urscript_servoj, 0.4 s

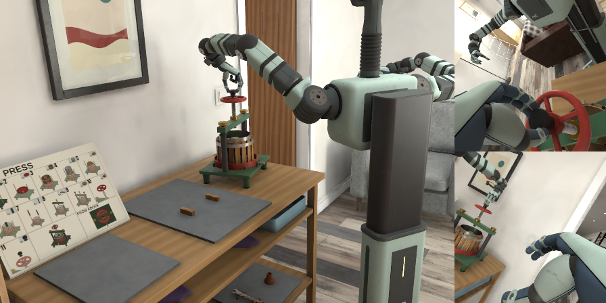R joints 146 92 54 105 40 -51 -82, 428 -297 352, 6 66 -74, 59 58 56, 60, tips 13 3 105, 20 76 105, 5 76 105, -8 34 55. L joints 141 29 14 58 10 -102 -125, 506 312 378, 1 0 -100, 37 93 1, 24, tips 11 -21 104, 20 -57 105, 5 -57 105, -9 -36 47. Torso joints 822. Base. Camera -1069 941 643, 89 -34 -30, -37 -93 -5
servoj([2.5465, 1.6137, 0.9502, 1.8339, 0.6978, -0.8927, -1.4338]) # right
rq_move(64) # right
set_thumb([0.013, 0.003, 0.105]) # right
set_index([0.020, 0.076, 0.105]) # right
set_middle([0.005, 0.076, 0.105]) # right
set_ring([-0.008, 0.034, 0.055]) # right
servoj([2.4639, 0.5059, 0.2423, 1.0060, 0.1786, -1.7740, -2.1769]) # left
rq_move(180) # left
set_thumb([0.011, -0.021, 0.104]) # left
set_index([0.020, -0.057, 0.105]) # left
set_middle([0.005, -0.057, 0.105]) # left
set_ring([-0.009, -0.036, 0.047]) # left
set_torso([0.822])
set_base([0.000, 0.000, 0.0000])

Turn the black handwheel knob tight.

servoj([2.5461, 1.6130, 0.9501, 1.8346, 0.6968, -0.8921, -1.4325]) # right
rq_move(63) # right
servoj([2.4867, 0.5199, 0.2435, 1.0414, 0.2158, -1.7269, -2.1349]) # left
rq_move(168) # left
set_thumb([0.011, -0.018, 0.104]) # left
set_index([0.020, -0.058, 0.105]) # left
set_middle([0.004, -0.059, 0.105]) # left
set_base([0.000, 0.000, 0.0007])
